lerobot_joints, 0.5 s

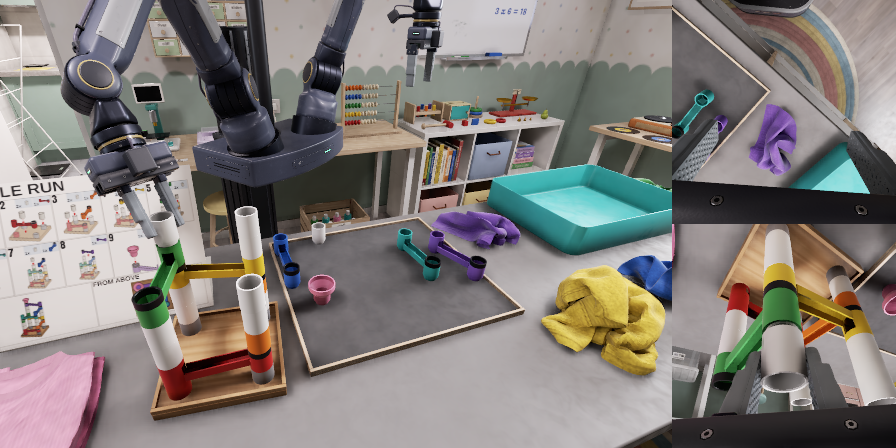R joints 51 17 -17 97 37 40 -91, 312 -605 1026, 51 -4 -86, 7 100 0, 34. L joints -27 25 -4 85 -17 80 28, 431 99 1178, 0 0 -100, 0 100 0, 110. Torso joints 591. Base. Camera 794 -842 1298, -48 72 -50, 83 56 1
{"right_j1.pos": 51.5, "right_j2.pos": 16.8, "right_j3.pos": -16.7, "right_j4.pos": 97.0, "right_j5.pos": 37.2, "right_j6.pos": 40.2, "right_j7.pos": -90.6, "right_grip.pos": 31, "left_j1.pos": -27.1, "left_j2.pos": 25.1, "left_j3.pos": -3.8, "left_j4.pos": 85.2, "left_j5.pos": -16.6, "left_j6.pos": 79.5, "left_j7.pos": 28.2, "left_grip.pos": 100, "t1.pos": 590.9, "forward.pos": 0.0, "left.pos": 0.0, "turn_left.pos": 0.0}

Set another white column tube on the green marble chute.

{"right_j1.pos": 51.6, "right_j2.pos": 17.5, "right_j3.pos": -16.7, "right_j4.pos": 96.9, "right_j5.pos": 37.4, "right_j6.pos": 40.1, "right_j7.pos": -90.8, "right_grip.pos": 44, "left_j1.pos": -27.1, "left_j2.pos": 25.1, "left_j3.pos": -3.8, "left_j4.pos": 85.2, "left_j5.pos": -16.6, "left_j6.pos": 79.5, "left_j7.pos": 28.2, "left_grip.pos": 100, "t1.pos": 590.8, "forward.pos": 0.0, "left.pos": 0.0, "turn_left.pos": 0.0}
